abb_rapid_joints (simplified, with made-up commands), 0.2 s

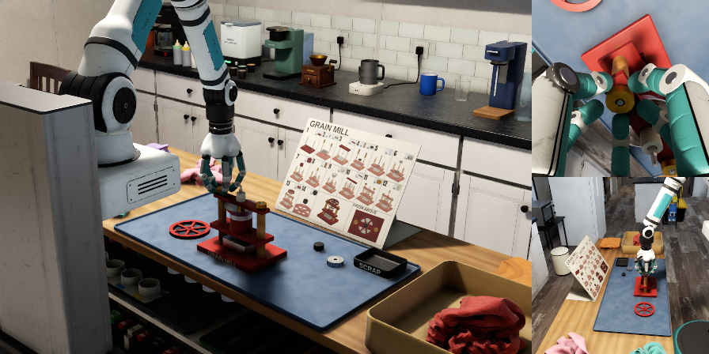R joints -14 37 114 0 29 103, 521 116 178, 0 0 -100, 1 -100 0, 34, tips 0 -25 147, 23 -8 146, 15 20 146, -14 20 146, -24 -7 146. Torso joints 880. Base. Camera -710 -1021 804, 73 59 -34, 63 -78 0
MoveAbsJ [-14.1,37.0,113.8,-0.1,29.3,103.4], v10, fine, tool0;
g_MoveTo 33.6;
Set_thumb [0.0,-25.0,146.8];
Set_index [23.5,-7.5,146.1];
Set_middle [14.6,20.1,146.3];
Set_ring [-14.2,20.0,146.2];
Set_little [-24.0,-7.4,146.4];
Set_torso [879.6];
Set_base [0.0,0.0,0.0];

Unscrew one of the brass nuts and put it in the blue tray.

MoveAbsJ [-14.1,37.0,113.8,0.1,29.4,127.8], v10, fine, tool0;
g_MoveTo 24.8;
Set_thumb [0.0,-19.7,146.3];
Set_index [19.5,-6.5,146.1];
Set_middle [11.6,16.2,146.3];
Set_ring [-12.8,17.6,146.2];
Set_little [-20.6,-6.9,146.4];
